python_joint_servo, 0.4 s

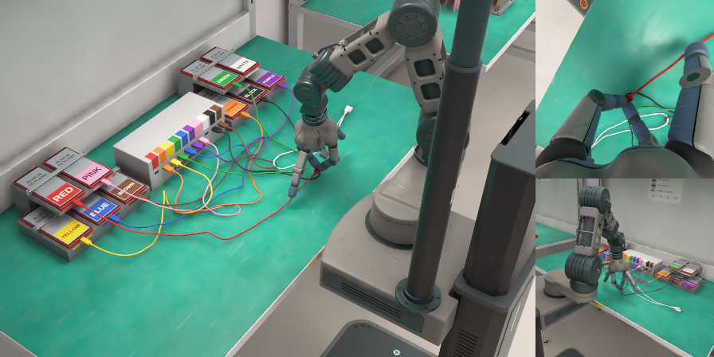R joints 89 -109 13 129 13 41 13, 347 -125 55, 0 -18 -98, 100 -1 0, 0, tips 0 -9 156, 116 0 144, 0 8 156, -109 0 150. Torso joints 557. Base. Camera -369 1107 1201, 44 -62 -64, -82 -58 0
arm.servo_j([1.550, -1.906, 0.234, 2.252, 0.221, 0.710, 0.223])
arm.gripper.move(0.000)
arm.move_thumb(0.000, -0.009, 0.156)
arm.move_index(0.116, 0.000, 0.144)
arm.move_middle(0.000, 0.008, 0.156)
arm.move_ring(-0.109, 0.000, 0.150)
torso.move(0.557)
base.move(0.000, 0.000, 0.000)

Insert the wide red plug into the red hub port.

arm.servo_j([1.306, -1.805, 0.300, 2.046, 0.257, 0.796, -0.102])
arm.move_thumb(0.000, 0.011, 0.143)
arm.move_index(0.107, 0.000, 0.151)
arm.move_middle(0.000, -0.022, 0.133)
arm.move_ring(-0.102, 0.000, 0.153)
